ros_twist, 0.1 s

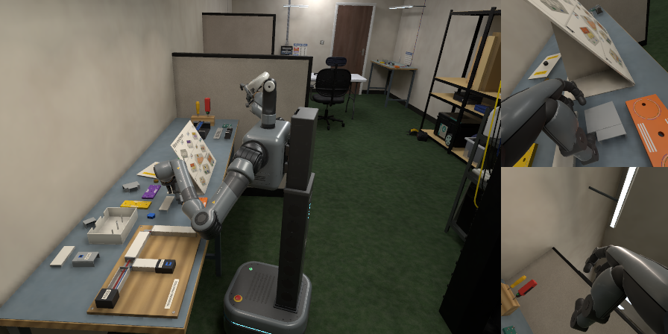R 370 -652 1195, 50 -72 -48, 48 -23 85, 31, tips 17 14 108, 27 79 110, 6 44 75, -13 40 67. L 443 145 854, -19 -10 -98, -56 83 2, 35, tips 17 -11 112, 27 -82 114, 6 -44 75, -13 -40 67. Base. Camera -262 1305 1626, 26 -87 -42, -96 -29 2

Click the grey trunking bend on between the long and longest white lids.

right_twist: {linear: {x: 0.000, y: 0.000, z: 0.000}, angular: {x: 0.00, y: 0.00, z: 0.00}}
right_gripper: {position: 0.031}
right_thumb: {thumb_x: 0.000, thumb_y: 0.000, thumb_z: 0.000}
right_index: {index_x: 0.000, index_y: 0.000, index_z: 0.000}
right_middle: {middle_x: 0.000, middle_y: 0.000, middle_z: 0.000}
right_ring: {ring_x: 0.000, ring_y: 0.000, ring_z: 0.000}
left_twist: {linear: {x: 0.019, y: -0.007, z: -0.046}, angular: {x: 0.00, y: 0.00, z: 0.00}}
left_gripper: {position: 0.035}
left_thumb: {thumb_x: 0.000, thumb_y: 0.000, thumb_z: 0.000}
left_index: {index_x: 0.000, index_y: 0.000, index_z: 0.000}
left_middle: {middle_x: 0.000, middle_y: 0.000, middle_z: 0.000}
left_ring: {ring_x: 0.000, ring_y: 0.000, ring_z: 0.000}
cmd_vel: {linear: {x: 0.000, y: 0.000}, angular: {z: 0.00}}
